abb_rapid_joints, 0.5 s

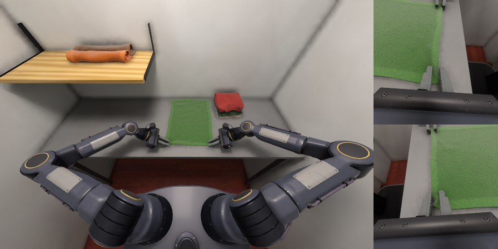R joints 61 58 59 111 -29 43 -82, 412 -142 818, 1 75 -66, 100 -1 0, 14. L joints 64 71 71 112 -50 49 -63, 414 117 818, 0 -75 -66, -100 0 -1, 14. Torso joints 462. Base. Head 0 52. Camera 47 0 1468, 61 0 -79, 0 -100 0
T_ROB_R: MoveAbsJ [61.1,57.8,59.0,111.1,-29.1,42.6,-82.0], vmax, fine, tool0;
T_ROB_R: g_MoveTo 13.7;
T_ROB_L: MoveAbsJ [63.7,70.9,71.1,111.7,-50.3,49.3,-63.2], vmax, fine, tool0;
T_ROB_L: g_MoveTo 14.0;
Set_torso [461.6];
Set_base [0.0,0.0,0.0];
Set_head [0.0,52.0];

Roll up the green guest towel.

T_ROB_R: MoveAbsJ [60.4,58.3,58.5,110.2,-29.2,42.9,-81.9], vmax, fine, tool0;
T_ROB_R: g_MoveTo 6.8;
T_ROB_L: MoveAbsJ [62.8,71.0,70.7,110.8,-50.5,49.5,-63.1], vmax, fine, tool0;
T_ROB_L: g_MoveTo 6.9;
Set_base [-0.1,0.1,0.0];
Set_head [0.1,51.9];
